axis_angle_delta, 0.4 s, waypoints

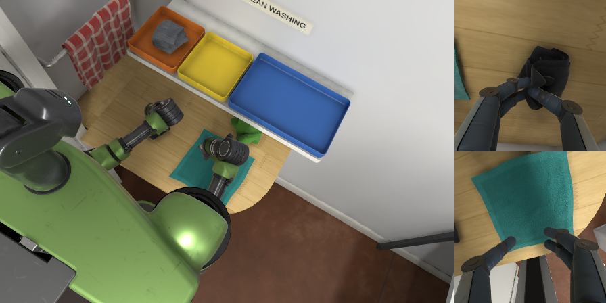R 400 -119 148, 0 0 -100, -21 -98 0, 45, tips 0 -32 146, 12 30 147, -12 30 147. L 453 153 67, 13 3 -99, -6 100 2, 0, tips 0 4 140, 12 -8 144, -12 -9 145. Base. Camera 15 -260 1284, 37 9 -93, 50 -86 11

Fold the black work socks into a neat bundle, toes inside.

right position: 0.0 0.0 0.0; thumb: 0.0 0.0 0.0; index: 0.0 0.0 0.0; middle: 0.0 0.0 0.0
left position: 0.0 -0.4 -1.3; rotation: -0.28 0.25 -0.93 0.4; thumb: 0.0 -1.9 -1.1; index: 0.0 1.8 -0.9; middle: 0.0 1.9 -0.9
base: 0.0 0.0 0.0
